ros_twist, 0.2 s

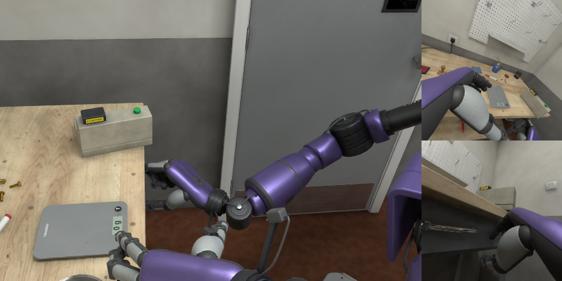R 895 326 755, 76 42 -49, 61 -24 75, 37, tips 26 38 218, 27 127 220, 9 76 129, -17 70 115, -37 69 105. L 501 608 1104, 62 -61 -49, -67 -74 7, 168, tips 26 19 216, 37 -182 218, 7 -183 219, -22 -184 213, -49 -181 180. Camera 117 1032 1817, 45 -63 -63, -79 -61 5

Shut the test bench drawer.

right_twist: {linear: {x: -0.080, y: -0.081, z: 0.005}, angular: {x: 0.00, y: 0.00, z: 0.00}}
right_gripper: {position: 0.042}
right_thumb: {thumb_x: 0.000, thumb_y: 0.000, thumb_z: 0.000}
right_index: {index_x: 0.000, index_y: 0.000, index_z: 0.000}
right_middle: {middle_x: -0.007, middle_y: 0.000, middle_z: 0.000}
right_ring: {ring_x: 0.000, ring_y: 0.000, ring_z: 0.000}
right_little: {little_x: 0.000, little_y: 0.000, little_z: 0.000}
left_twist: {linear: {x: 0.000, y: 0.000, z: 0.000}, angular: {x: 0.00, y: 0.00, z: 0.00}}
left_gripper: {position: 0.168}
left_thumb: {thumb_x: 0.000, thumb_y: 0.000, thumb_z: 0.000}
left_index: {index_x: 0.000, index_y: 0.000, index_z: 0.000}
left_middle: {middle_x: 0.000, middle_y: 0.000, middle_z: 0.000}
left_ring: {ring_x: 0.000, ring_y: 0.000, ring_z: 0.000}
left_little: {little_x: 0.000, little_y: 0.000, little_z: 0.000}
